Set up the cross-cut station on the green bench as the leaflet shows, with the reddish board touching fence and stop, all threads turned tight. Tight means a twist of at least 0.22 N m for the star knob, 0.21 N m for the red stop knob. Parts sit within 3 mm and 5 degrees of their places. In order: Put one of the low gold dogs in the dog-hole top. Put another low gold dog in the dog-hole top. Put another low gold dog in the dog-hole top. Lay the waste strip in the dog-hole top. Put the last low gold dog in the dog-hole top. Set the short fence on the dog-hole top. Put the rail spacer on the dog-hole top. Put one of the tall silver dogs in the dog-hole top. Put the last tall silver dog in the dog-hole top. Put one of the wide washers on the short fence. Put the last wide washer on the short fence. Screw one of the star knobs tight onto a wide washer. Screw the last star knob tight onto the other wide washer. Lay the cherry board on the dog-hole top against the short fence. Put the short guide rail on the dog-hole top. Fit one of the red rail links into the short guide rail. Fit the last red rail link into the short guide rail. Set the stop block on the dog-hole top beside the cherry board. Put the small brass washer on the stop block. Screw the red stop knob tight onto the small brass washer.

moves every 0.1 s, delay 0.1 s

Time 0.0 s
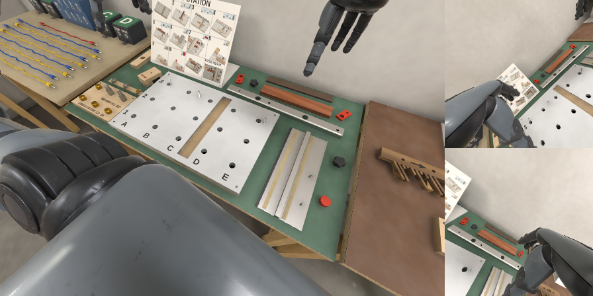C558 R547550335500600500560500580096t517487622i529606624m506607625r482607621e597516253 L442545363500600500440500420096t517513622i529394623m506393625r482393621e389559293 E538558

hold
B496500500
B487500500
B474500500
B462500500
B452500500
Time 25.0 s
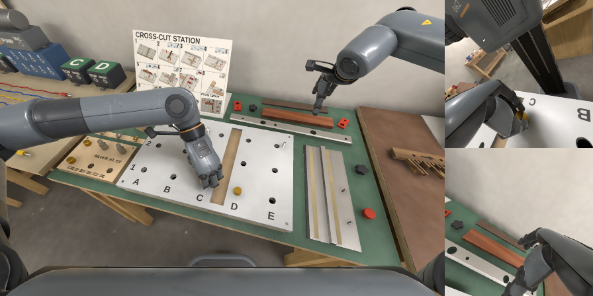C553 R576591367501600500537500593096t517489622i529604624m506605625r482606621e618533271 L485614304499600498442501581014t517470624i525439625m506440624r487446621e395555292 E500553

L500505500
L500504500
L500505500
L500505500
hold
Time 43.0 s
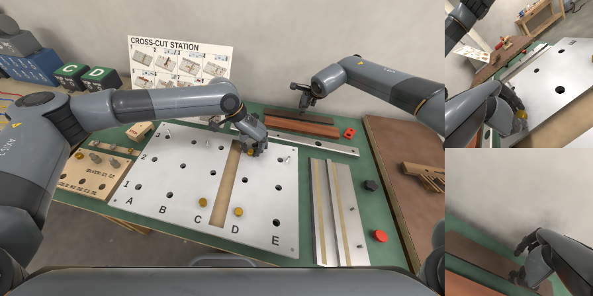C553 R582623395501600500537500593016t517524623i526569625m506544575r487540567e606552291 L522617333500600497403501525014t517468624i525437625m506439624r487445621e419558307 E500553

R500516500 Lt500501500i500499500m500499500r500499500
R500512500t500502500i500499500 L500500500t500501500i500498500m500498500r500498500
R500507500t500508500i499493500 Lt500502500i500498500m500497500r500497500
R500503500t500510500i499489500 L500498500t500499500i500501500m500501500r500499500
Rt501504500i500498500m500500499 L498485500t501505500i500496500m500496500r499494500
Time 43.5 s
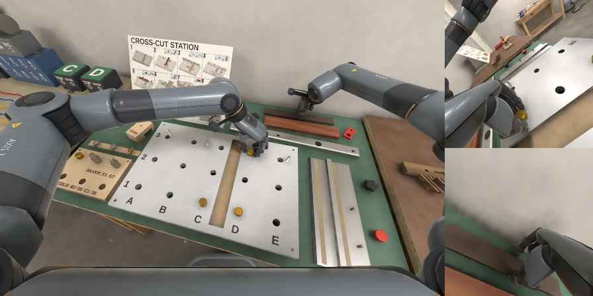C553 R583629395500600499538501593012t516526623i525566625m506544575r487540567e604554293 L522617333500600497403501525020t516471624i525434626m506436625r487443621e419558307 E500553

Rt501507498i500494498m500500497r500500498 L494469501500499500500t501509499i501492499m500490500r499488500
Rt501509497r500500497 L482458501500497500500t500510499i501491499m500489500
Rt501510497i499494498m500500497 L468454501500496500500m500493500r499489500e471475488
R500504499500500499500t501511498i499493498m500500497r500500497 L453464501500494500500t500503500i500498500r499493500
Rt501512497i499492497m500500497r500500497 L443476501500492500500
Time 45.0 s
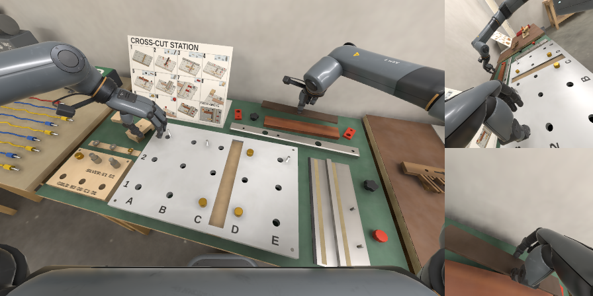C553 R574614384500600500554500584009t516529623i525565625m506545564r487541558e608546290 L441597333501600499401501487039t517481624i526426625m506426625r485426621e376535259 E500553

R460486453499526500500 L437512501500492501500
R459489452499526500500 L437513502499492501500
R460490452499525500500 L437514501499492500500
R459492451498526500500 L437515500500492500500
R458493451498526500500e474493522 L438516500500491501500
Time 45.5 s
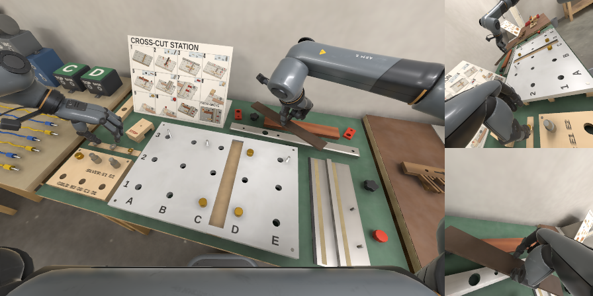C553 R553607358499600501587500549009t516529623i525565625m506545564r487542557e604543293 L406604333502600498404501472039t517481624i526426625m506426625r485426621e374531247 E500553

R458494452499526500500e469480522 L439517501500491501500
R459495452499526500500e465476521 L441519501500492501500
R459497451499526500500e463478519 L447520500500493501500
R459498451498526500500e460479517 L462521500500495501500
R459499451498526500500e460475513 L479520500
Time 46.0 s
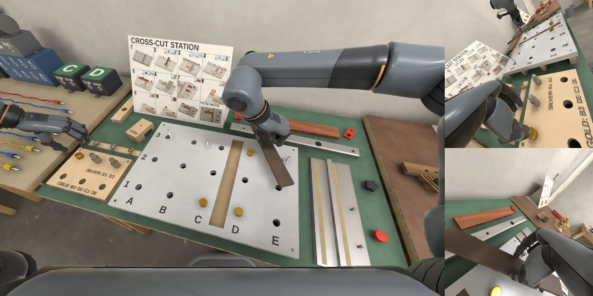C553 R531604331499600501600501501009t516529623i525565625m506545564r487542557e588534304 L375614333501600499409501458039t517481624i526426625m506426625r485426621e374534248 E500553

R461501453499526500500e459474509 L492512500500499500500
R464504457499524500500e461478506
R475511469498516501500e472492505
R487516483499509501500e485505505
R495512493e494506503 L502499500500500501500
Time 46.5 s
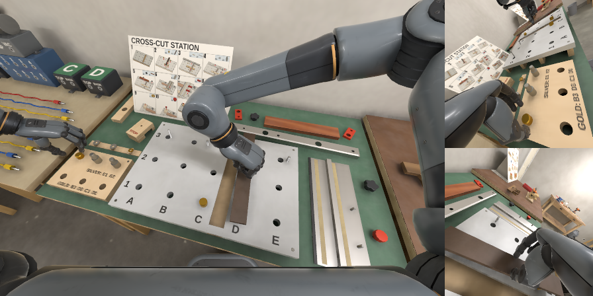C553 R514608310500600500593500463009t516529623i525565625m506545564r487542557e567524309 L371619333502600499410501456039t517481624i526426625m506426625r485426621e374537250 E500553

hold
hold
hold
hold
hold
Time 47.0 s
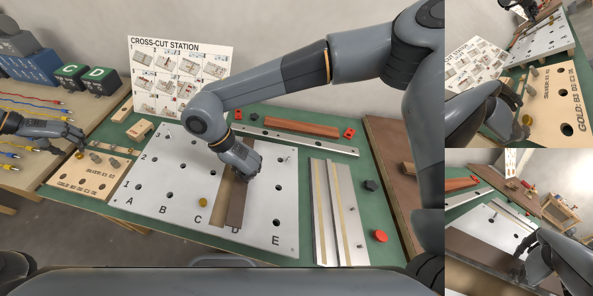C553 R513610308499600500592501461009t516529623i525565625m506545564r487542557e566525309 L371618333501600499410500456039t517481624i526426625m506426625r485426621e374537250 E500553

R491499500501502498500
R482498500502503496500 L500500500
R479500501500502496500
R480504503498501497500
R485507504498500499500
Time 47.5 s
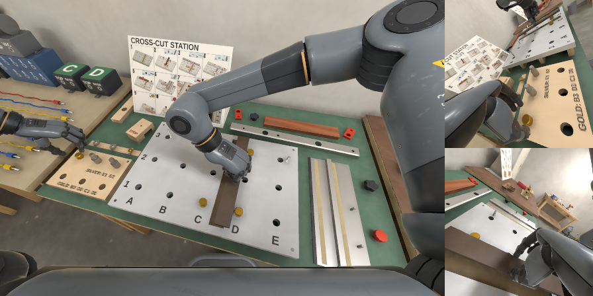C553 R506610309504600500591496459009t516529623i525565625m506545564r487542557e558526311 L371618333501600499410500456039t517481624i526426625m506426625r485426621e374537250 E500553

R491508503498500501500
R497507501
R500506500
R500504500
R500502500
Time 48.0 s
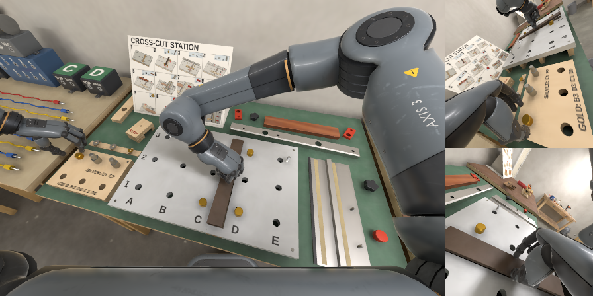C553 R502614310504600498591496459009t516529623i525565625m506545564r487542557e553530312 L371618333501600499410500456039t517481624i526426625m506426625r485426621e373537250 E500553

R500501500500499500500
R501501501500497500500
R501501502501498501500
R501501503
R501502502502501502500
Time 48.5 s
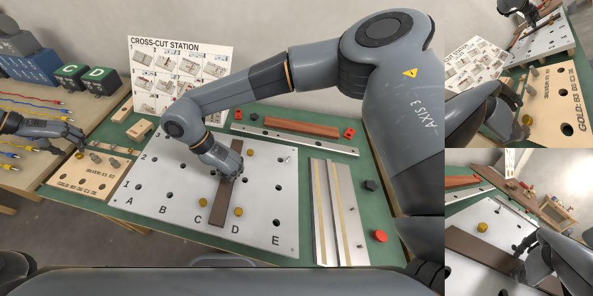C553 R502615310503600499592496461009t516529623i525565625m506545564r487542557e553531312 L371618333501600499410500456039t517481624i526426625m506426625r485426621e373537250 E500553

R501503501502501502500
R500503500502501501500
R500503500502501500500
R500503499502500500500
R500503498502500499500
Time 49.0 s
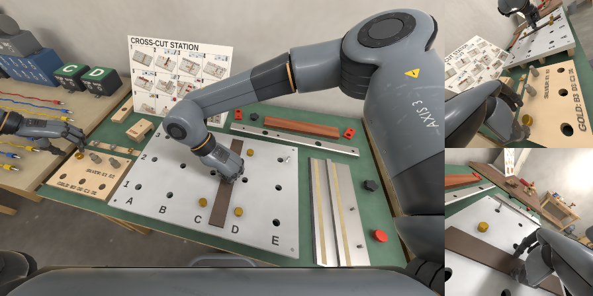C553 R503616311502600502591499459009t515530623i525565625m506545564r487542557e554531312 L371618333501600499410500456039t517481624i526426625m506426625r485426621e373537250 E500553

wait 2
R500500500
hold
Rr500501500 L500501500
Rt503509498i499491497m500500502r500500502 L500508501
R500501500t502500499i500499499m500500506r500499505 L500515502501500499500t500497500i500503500m500503500r500502500
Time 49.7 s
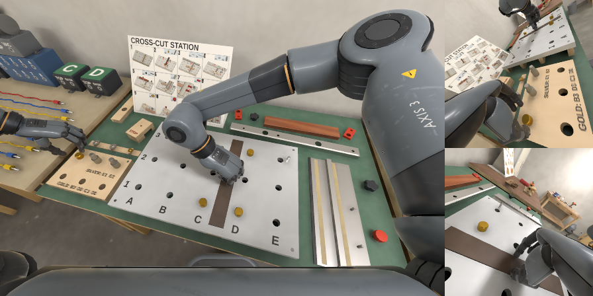C553 R503617310502600504591499459009t515529623i525565625m506545564r486542557e553531312 L371619333501600499410500456039t517481624i526426625m506426625r485426621e373537250 E500553

R499500500t502494500i500504500m500498509r500498509 L500517501t500494500i499505500m500505500r500505500
R500497500t502493500i500505500m500499508r500498507 L500514500500500500500i499506500m500505500
R503486502500502500500t501493501m500500506r500499505 L500508500t500495500i499506500m500505500r500505500
R508475505500505500500 Lt500496500i499506500m500505500r500505500
R521472515500513500500t500499500 Lt500496500i499506500m500505500
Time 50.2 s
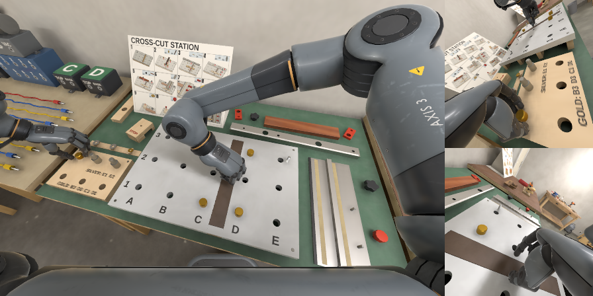C553 R503613311502600504590499457017t517523623i526570625m506544574r487540566e554530311 L371626334502600499410501456026t517475624i525433625m506432625r485432621e373540252 E500553

R534474525500521500500 L501501500t500496500i499506500m500505500r500505500
R542479531499526501500 Lt500495500m500505500r500505500
R545483533499528501500e539495489 Lt500495500i500501500m500505500
R545485534499528500500e534497488 Lt500499500m500505500r500505500
R544486534499529500500e530500488 Lt501493498i499506498m500501499r501507500
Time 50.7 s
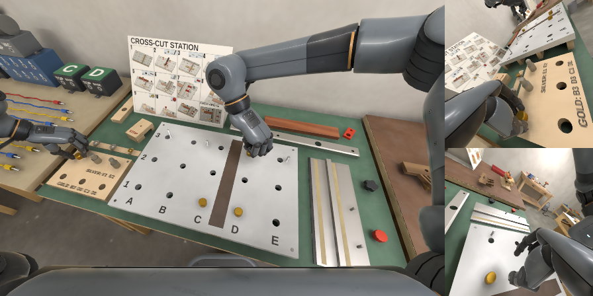C553 R523601326502600502564500423018t517523623i526570625m506544575r487540566e573525307 L371626334501600499410501456017t517472624i525437625m506439625r486438621e373541252 E500553

R545488534499529501500 L500501500t501486496i499511497m500502498
R545490534500529501500 Lt502480494i499514496m500503498
R546491534500529500500 L500498500m500504498
R546491534500529501500 L500494500m500505498r500501500
R544491533500527501500 L500482500i499514495
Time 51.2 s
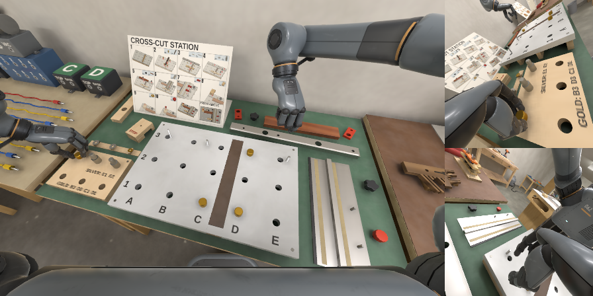C553 R548594345501600499512499401018t517523623i526570625m506544575r487540566e587527302 L371625333501600499410501456014t516470623i525438625m506440624r487445621e373540252 E500553

R541493530500525500500 L503470500
R532494523500520500500 L516463501
R521496515501514500500 L532463503
R510499508501507500500 L546471505
R503500502 L555481506
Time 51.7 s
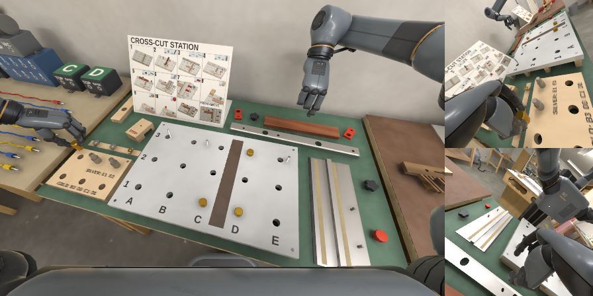C553 R565591358498600499474499403018t517523623i526570625m506544575r487540566e590532302 L381608335501600499410501456014t516470624i525439625m506440624r487446621e374533247 E500553

L559488506
L560491506
L560493505
L560494505e501501511
L561495506e501505516
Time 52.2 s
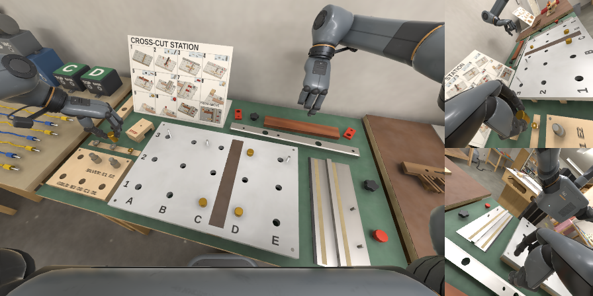C553 R566591359499600499474499403018t517523623i526570625m506544575r487540566e590532302 L414603338501600499410500456014t516470624i525439625m506440624r487446621e374531247 E500553

L561496506e501510520
L561499505t504482494e502513524
L560500506e504515528
L560502506e507516532
L560505506
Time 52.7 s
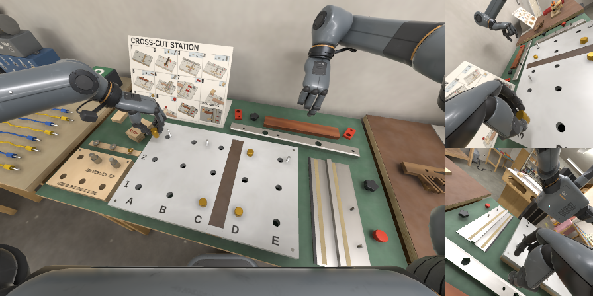C553 R565591359499600499474499403018t517523623i526570625m506544575r487540566e590532302 L448601342501600499410501457014t516470623i525438625m506440624r487446621e376537259 E500553

L557510505
L550515504
L532520503
L514522502
L503515500
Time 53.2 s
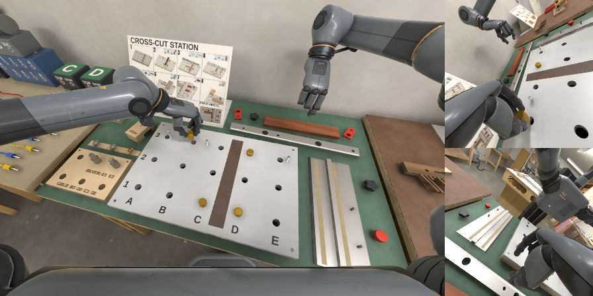C553 R565591359499600499474499403018t517523623i526570625m506544575r487540566e589532302 L472609344501600499410500457014t517470623i525438625m506440624r487446621e382547277 E500553

hold
L499501499
hold
hold
hold
hold
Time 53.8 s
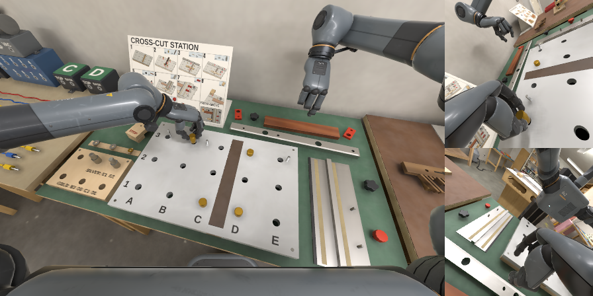C553 R565591359499600499474499403018t517523623i526570625m506544575r487540566e590532302 L473611344502600499410501457014t517470623i525438625m506440624r487446621e383549278 E500553

hold
L500501501
L500502503499500499500
L500503503
L500504501
L500505499
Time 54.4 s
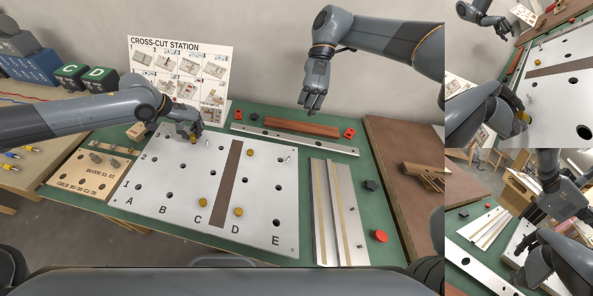C553 R565591359499600499474499403018t517523623i526570625m506544575r487540566e590532302 L473612345503600498410502457014t517470623i525438625m506440624r487446621e383550278 E500553

L500505499
L500506500
L500505501
L500505500
L500505500
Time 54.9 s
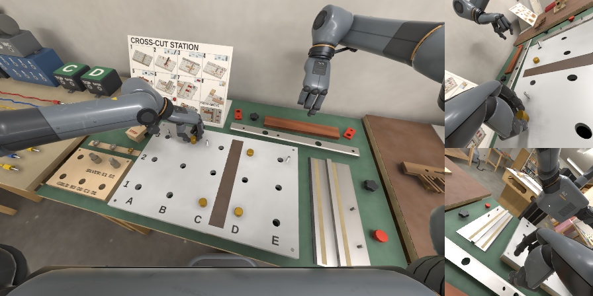C553 R565591359499600499474499403018t517523623i526570625m506544575r487540566e590532302 L473615345503600498410502457014t517470623i525438625m506440624r487446621e383551279 E500553

L500505500
L499505500
L500504500
Lm500503499
hold
hold
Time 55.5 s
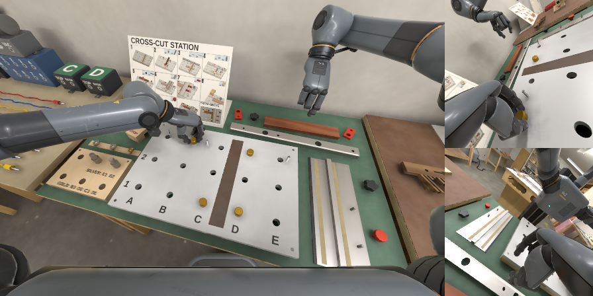C553 R565591359499600499474499403018t517523623i526570625m506544575r487540566e590532302 L473617345503600498410502457014t517470623i525439625m506440624r487446621e383552279 E500553

Rt500499501i500502501m500500501
Rt500492502i501510502m500501512r500499505
Rt500479502i502520502m500510531r500503526
Rt500471499i503530499m500538546r498529550
Rt500472497i503526497m500560538r496557549
Ri502516496m500554519r495558530
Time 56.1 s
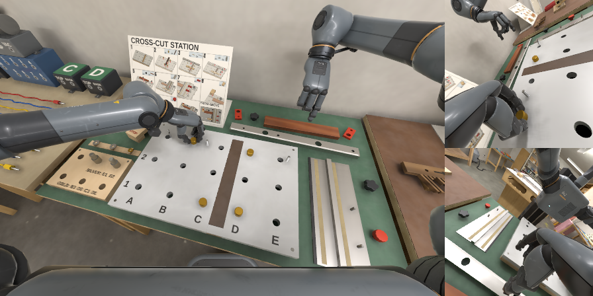C553 R565591359499600499474499403063t517500625i528596627m506563615r487550605e590532302 L473617345503600498410502457014t517470623i525439625m506440624r487446621e383552279 E500553

Rm500527503r497537508
Rm500511499r498517498
Rr499510498
hold
hold
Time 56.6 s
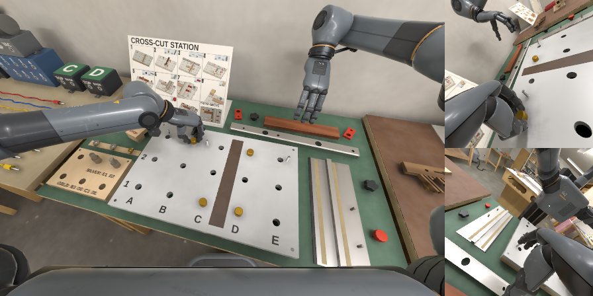C553 R565591359499600499474499403096t517487622i529606623m506607625r482604621e590532302 L473617345503600498410502457014t517470623i525439625m506440624r487446621e383552279 E500553

hold
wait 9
R500513501t500508502i499494502m500498500r500498500 L500503500t503485496i499512496
R500527501t500514502i499487502m500492500r501493500 Lt501494499i500504499m500501500
R500539501t500517501i498484501m500488499r501489500 Lt500501500i500499500m500499500
R500546501t500513500m500489500r501489500 Lt500501500i500499500r500498500
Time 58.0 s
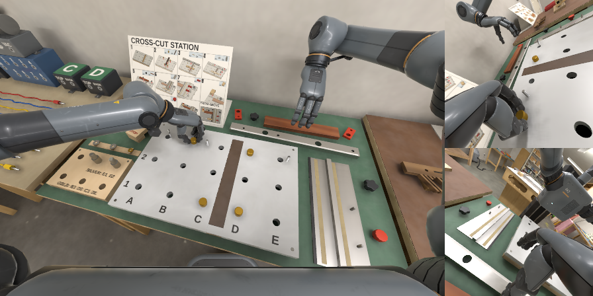C553 R565599359499600499474499403087t517497624i528597625m506602625r482602621e589535303 L473617345503600499410502457015t517471624i525438625m506440624r487446621e383552279 E500553

R500548500t500511500i499491500m500489500r501489500e496520505 Lt500502500i500498500m500498500r500497500
R500544500t500506500m500488500r501489500e494517505 L499500500t500502500i500498500m500497500r500496500
R499534500t500505500i500495500m500488500r501489500e495517504 L497488499t500505500i501494500m500494500r499494500
R500523500t500503500i500497500m500495500r500496500e496513502 L493472498t500510500i501488499m500490500r499486500e498492497
R500512500i500497500m500496500r500496500 L480463493t500507500i501492499e490476482
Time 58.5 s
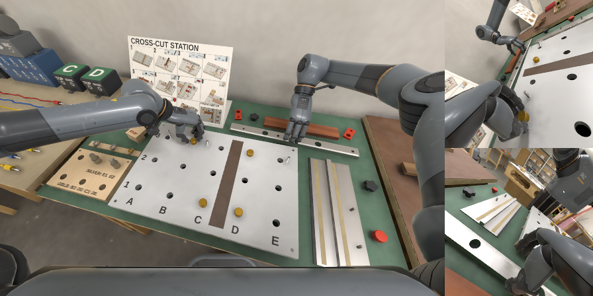C553 R565622358499600499474498403058t517510624i527584625m506584625r484585621e587547305 L472614344503600498410501457024t517475623i525433625m506435624r486440621e383552278 E500553

Rt500505500i500499500m500499500 L465463487t500503500m500494500r499489500
Rt500501500i500499500 L453467485
Rt500505500i500497500m500498500 L445476483i500501500
Rt500498500i500499500m500499500 L443482482
L442484482
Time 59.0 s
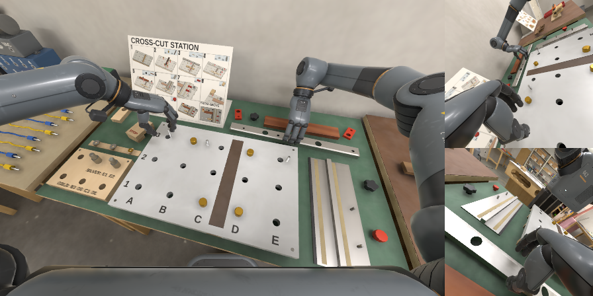C553 R565623359499600499474499403051t517514624i527581625m506582625r484582621e586547306 L449597338503600499410502456036t517479623i526427624m506427624r485427621e376537260 E500553

L442486482
L441488482
L441490482
L440491482499500501500
L440492482
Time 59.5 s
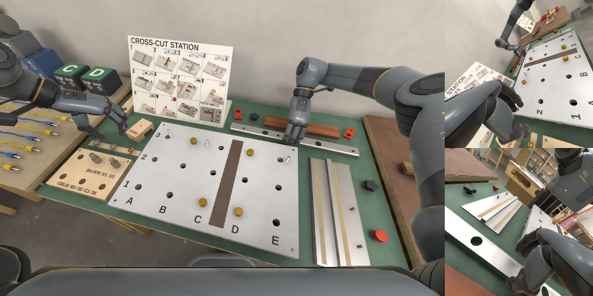C553 R565623359499600499474499403053t517512624i527581625m506582625r484582621e586547306 L418591327503600499410502456035t517479623i526427624m506427624r485427621e377523238 E500553

L440493482
L442494483500500501500e503497486
L446495484
L458496487
L470498490
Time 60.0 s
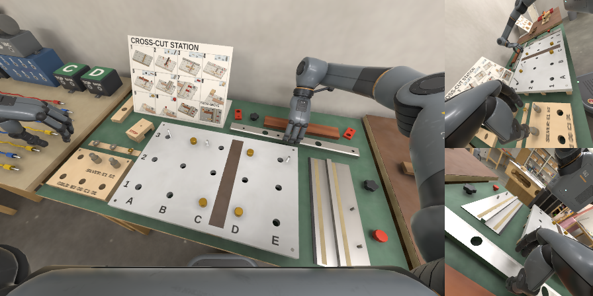C553 R565623359499600499474499403053t517512624i527581625m506582625r484582621e586547306 L387587318502600500410501456035t517479623i526428624m506427624r485427621e379519228 E500553

L484499495
hold
hold
hold
R500508499 L501504510500491500500t500506500i501494500m500494500r499494500
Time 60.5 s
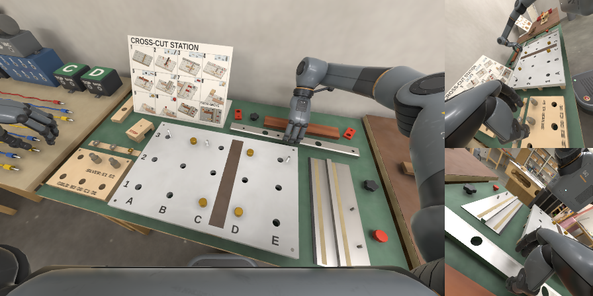C553 R565623359499600499474499403053t517512624i527581625m506582625r484582621e586547306 L381586316501600499410501456035t517479623i526428624m506427624r485427621e379519227 E500553

R499515499t500503500i500497500m500497500r500497500 L501508521500481500500t500511500i501489500m500488500r499489500
R499516500t500508500i499492500m500491500r501492500 L502512531500473501500
R500514501t500512500i499488500m500488500r501488500 L503514539500467501500
R501508500t500511500i499487500m500488500r501488500 L503515541501464501500m500498500
R500503500t500507500i499494500m500495500r501494500 L503515541501463501500i500499500
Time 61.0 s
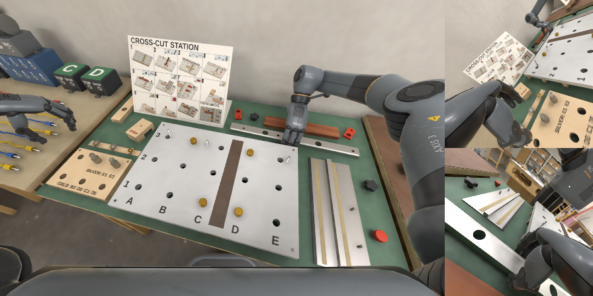C553 R565630359499600499474499403037t517519624i526573625m506573625r485573621e585551306 L382592331501600498438499421057t517490624i527417624m506416624r484416621e379520230 E500553

R500501500t501506499i500496499m500498499r500498499 L503514539502466501500
Rt502521495i499489497m500495498r500496499 L504513537502469501500
Rt504535488i498481493m500491496r500495498 L504513537502469501500
Rt504538486i498479493m500489496 L504513538502468501500
Rt504539486i498477493m500487496r500494499 L504514538502467501500
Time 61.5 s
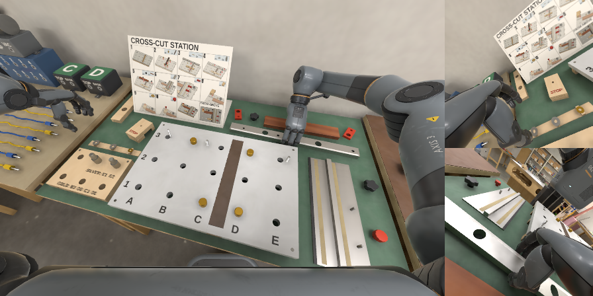C553 R565630359499600499474499403034t517520623i526571625m506571624r485571621e585552306 L383600352500600498496498400058t517490623i527416624m506416624r484416621e375526240 E500553

Ri498477493r500495499 L504515540502465501500
L503516543502463501500
L503516544502463501500e511544552
L503518543502463501500e521541557
L504518542502463501500e530535558
